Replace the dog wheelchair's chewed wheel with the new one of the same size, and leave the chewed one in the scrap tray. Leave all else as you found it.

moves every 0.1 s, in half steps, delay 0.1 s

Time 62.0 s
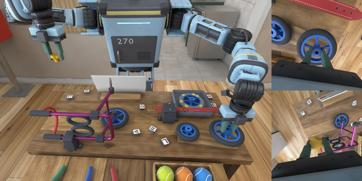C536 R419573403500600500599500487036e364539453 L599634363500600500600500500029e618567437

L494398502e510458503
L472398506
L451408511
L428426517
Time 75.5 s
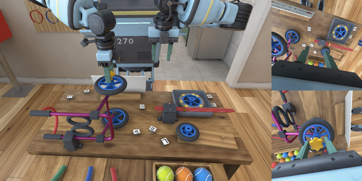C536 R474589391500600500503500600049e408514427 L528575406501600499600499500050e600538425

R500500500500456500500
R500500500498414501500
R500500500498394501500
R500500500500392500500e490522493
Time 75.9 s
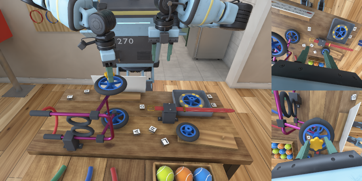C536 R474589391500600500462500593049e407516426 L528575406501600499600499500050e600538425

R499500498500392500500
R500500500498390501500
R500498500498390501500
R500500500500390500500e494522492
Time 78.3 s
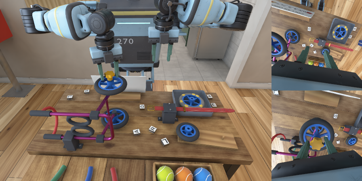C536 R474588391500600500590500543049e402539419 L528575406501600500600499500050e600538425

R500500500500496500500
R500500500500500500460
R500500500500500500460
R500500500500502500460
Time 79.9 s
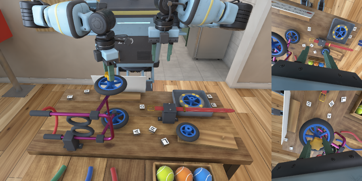C536 R474588391499600500542500409036e403534420 L528575406501600500600499500050e600538425

R500500500500610497500
R500500500500610497500
R500500500500608497500
R502500499500608497500e500482507
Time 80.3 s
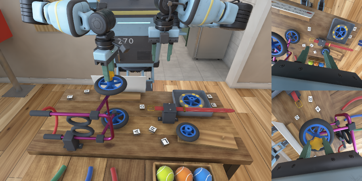C536 R474588391499600500463499407036e403530421 L528575406501600500600499500050e600538425

R502500499500610497500
R502500499500610497500
R502500499500608497500e500482507
R502500499500610497500
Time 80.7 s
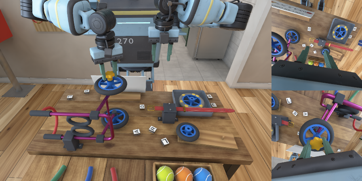C536 R474588391499600500408499462036e404527422 L528575406501600499600499500050e600538425

R502500499500610497500
R502500499500610497500e503480508
R502500499500610497500
R502502499499608496500e507474510
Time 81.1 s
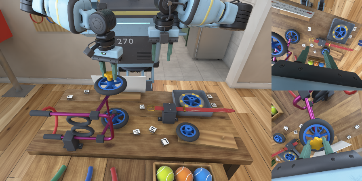C536 R474588391499600500408499540036e405522423 L528575406501600499600499500050e600538425

R502502499499608496500
R502502499500610497500
R502502499499610498500
R502502499499602498500
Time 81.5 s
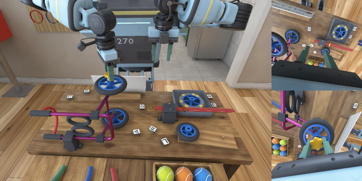C536 R474588391499600500466499594036e407517425 L528575406501600499600499500050e600538425

R500502500499564498500
R500502500499524498500
hold
hold
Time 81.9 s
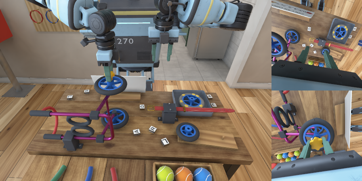C536 R474588391499600500504500600036e409514427 L528575406501600500600499500050e600538425

R502502499499500498513
hold
R500500500
hold
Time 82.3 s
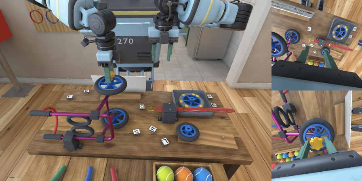C536 R474589391500600500504500600049e409514426 L528575406501600500600499500050e600538425

R500498500500492500500
R500500500500454500500
R500502500500414500500e491516494
R500500500498394501500
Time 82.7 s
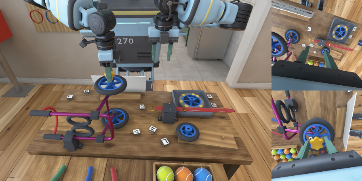C536 R474589391500600500482500598049e408515426 L528575406501600499600499500050e600538425

R500500500497392500500
R500500500500392500500
R500500500500392500500
R500500500498390501500e491520494
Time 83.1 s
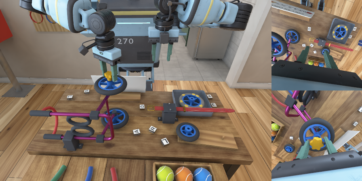C536 R474588391500600500417500555049e406520424 L528575406501600499600499500050e600538425

R498500501498390501500
R500500500498390501500
R500500500500392500500e495520494
R500500500500392500500
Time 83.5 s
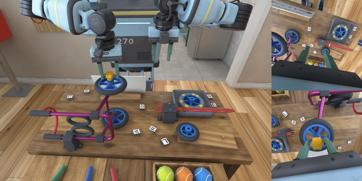C536 R474588391500600500402500478049e404525423 L528575406501600499600499500050e600538425

R500500500500390500500
R500502500498390501500e498518494
R499500498497392500500
R500500500500392500500
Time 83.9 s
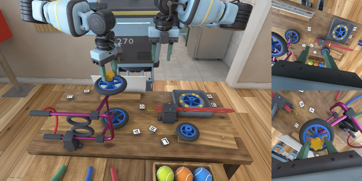C536 R474589391500600500440500420049e403529422 L528575406501600499600499500050e600538425

R500500500500390500500e499514496
R500500500500390500500
R500500500498392501500
R500500500498392501500
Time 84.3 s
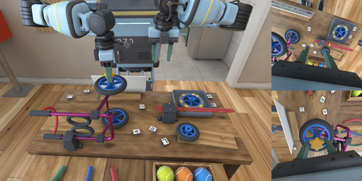C536 R474589391500600500516500401049e403533421 L528575406501600500600499500050e600538425

R500500500500390500500e499508498
R500500500500390500500
R500500500498392501500
R500502500498392501500
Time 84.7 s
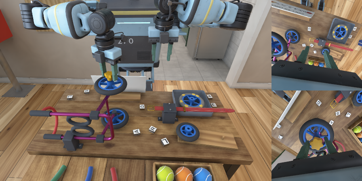C536 R474588391500600500588500452049e402535420 L528575406501600499600499500050e600538425

R500500500500390500500
R500502500500390500500e499508498
R499500498498398501500
R500498500498436501500
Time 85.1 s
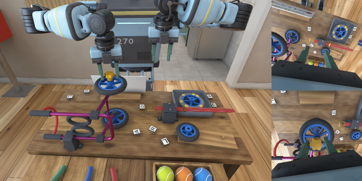C536 R474589391500600500596500529049e402538419 L528575406501600500600499500050e600538425

R500498500500476500500
hold
R500502500500500500460
R500500500500500500460
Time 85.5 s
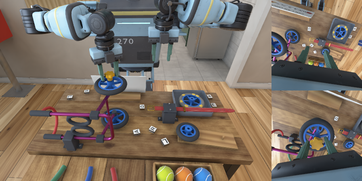C536 R474588391500600500588500547049e402539419 L528575406501600499600499500050e600538425

R500500500500500500460
R500500500500502500490
R500500500500508500490
R500500500500544500490
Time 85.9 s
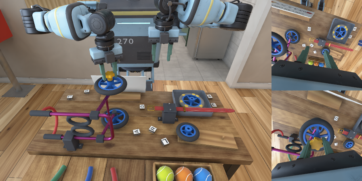C536 R474589391500600500589500546036e402539419 L528575406501600499600499500050e600538425

R500500500502586499500
R500500500502606499500
R500500500502608499500e502482503
R500500500502608499500
